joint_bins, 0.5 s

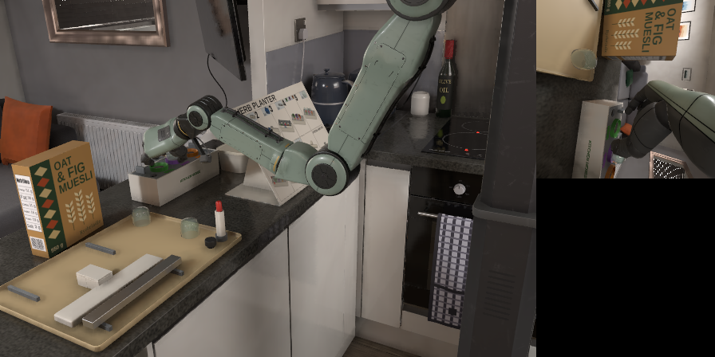R joints -2 19 94 -10 -56 -54, 771 -38 137, 46 -61 -64, 78 62 -3, 40, tips 20 16 149, 19 97 150, 8 53 89, -13 48 79. Torso joints 773. Base. Camera -173 976 603, 48 -80 -37, -86 -50 -4

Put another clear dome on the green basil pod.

96 109 132 125 146 136 89 128 128 128 128 128 128 128 128 128 128 128 128 128 128 128 128
